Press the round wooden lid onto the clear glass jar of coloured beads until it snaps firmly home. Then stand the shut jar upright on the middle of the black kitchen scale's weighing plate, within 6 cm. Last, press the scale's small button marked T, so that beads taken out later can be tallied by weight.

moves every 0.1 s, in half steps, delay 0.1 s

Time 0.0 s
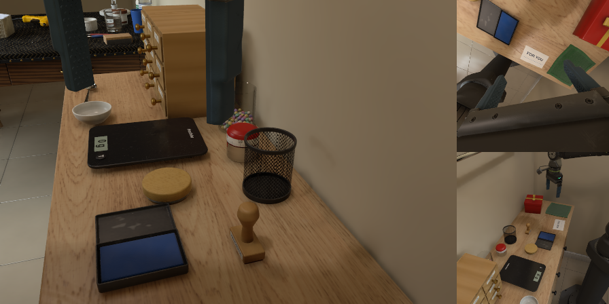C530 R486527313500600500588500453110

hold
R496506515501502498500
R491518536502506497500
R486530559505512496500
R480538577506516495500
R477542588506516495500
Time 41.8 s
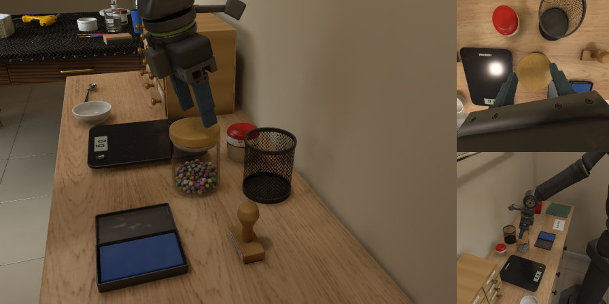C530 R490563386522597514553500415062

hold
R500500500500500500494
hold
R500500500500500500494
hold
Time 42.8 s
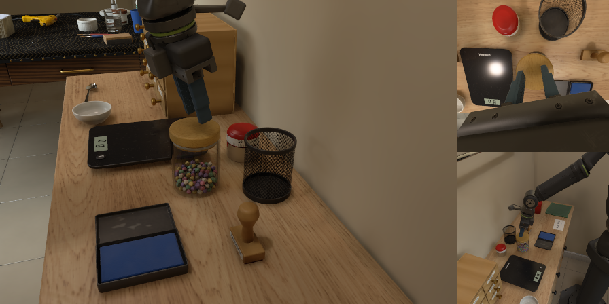C530 R490563386522597514553500415032

hold
R500500500500500500494
hold
R500500500500500500494
hold
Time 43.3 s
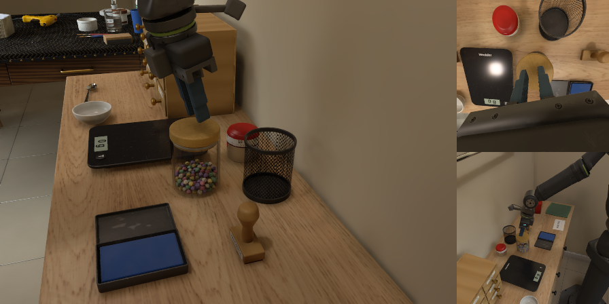C530 R490563386522597514553500415014

R500500500500500500495
hold
R500500500500500500497
hold
hold
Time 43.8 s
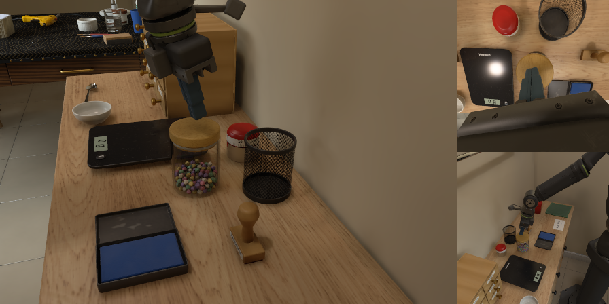C530 R490563386522597514553500415000

hold
R500514500
R500526503
R500524503
R500518500
R498518499
R498524499
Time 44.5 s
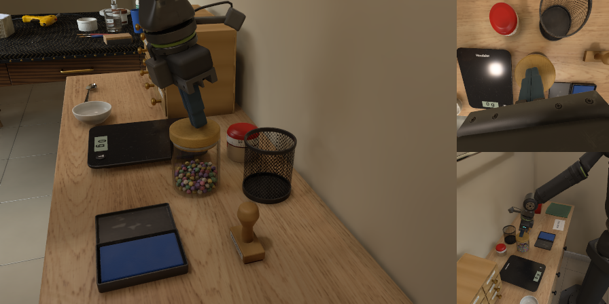C530 R490566387522596514553500415000

R498528499
R498534499
hold
hold
R498518499
R498502499
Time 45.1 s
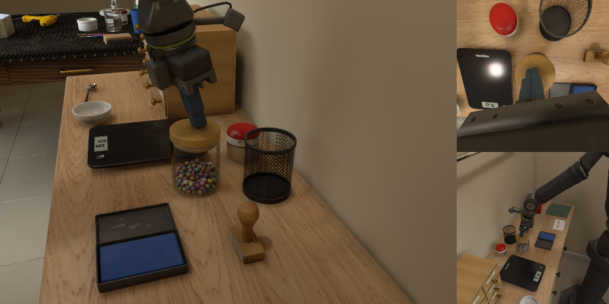C530 R490567387523596515553500415000

R498488499
R500478500500500500540
R500482500500500500540
R500492500500500500540
R500498500500500500540
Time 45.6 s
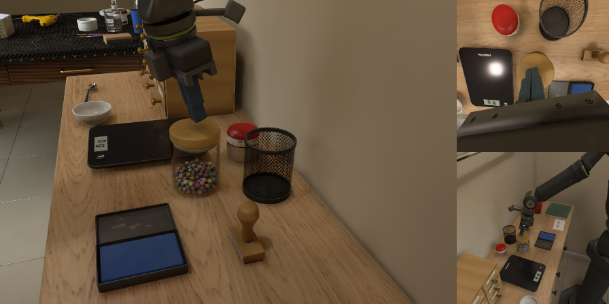C530 R490563386522597514553500415009

R500500500500500500540
R502500501500500500540
R502500501500500500527
R500500500
R500504500501500498500
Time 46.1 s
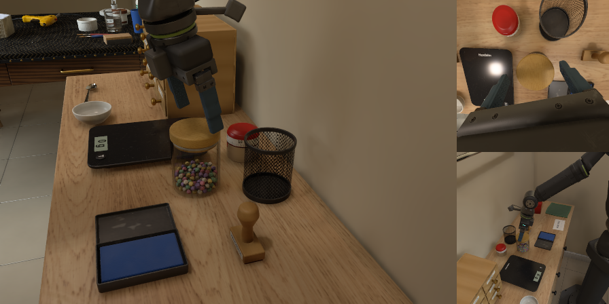C530 R490563387522597514553500415096

R500522500506500489500
R498544499513500480500
R498556499518500473500
R498560499520500470494
R498550499516500475500
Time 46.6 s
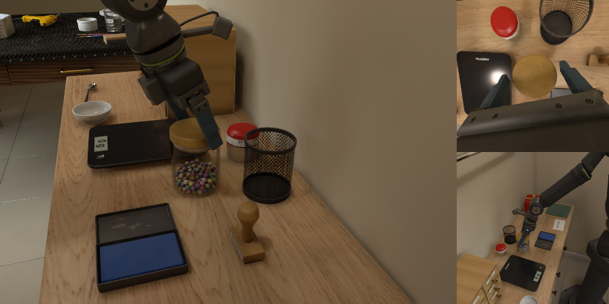C530 R490572386534591522553500415096

R500534493509500482500
R501530496508502483500
R499520502507500490500
hold
R499500502503498500500
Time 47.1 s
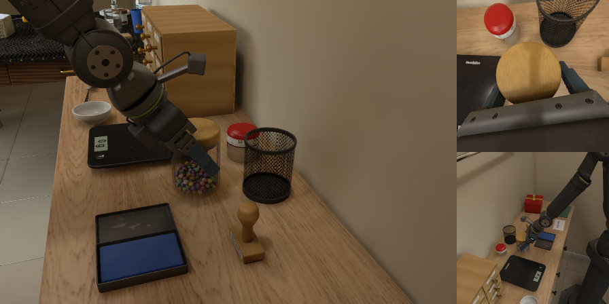C530 R490582386550581530553499415090

hold
hold
hold
R500500500500500500497
hold
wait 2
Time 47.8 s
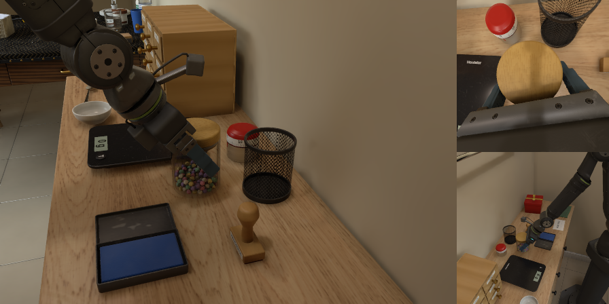C530 R490582386550581531553500415090

R500500500500500500497
hold
R500500500500500500497
hold
R500500500500500500497
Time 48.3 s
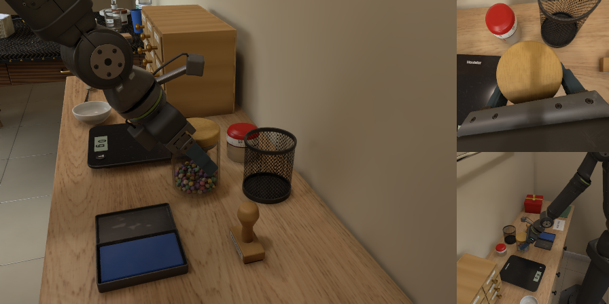C530 R490582386550581531553500415082

hold
R500500500500500500497
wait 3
R499488502498500499505
R496478505
R496476509498498499500
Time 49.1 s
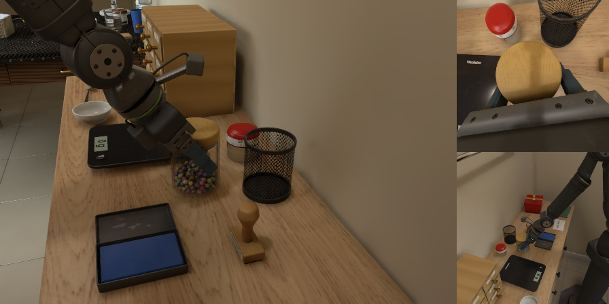C530 R490581386550581531553500415080

R493480512500496500500
R492480514
R492480514501496498500
R491482516
R476488535498492499500
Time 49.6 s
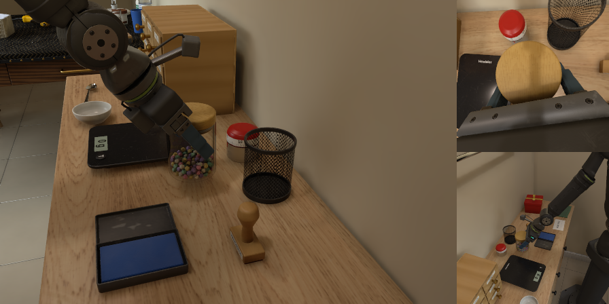C530 R488576389549581532555499417080

R462492561498484499500
R452496577498482499500
R446498585500480500500
R447498580500482500500
R448500579500482500500
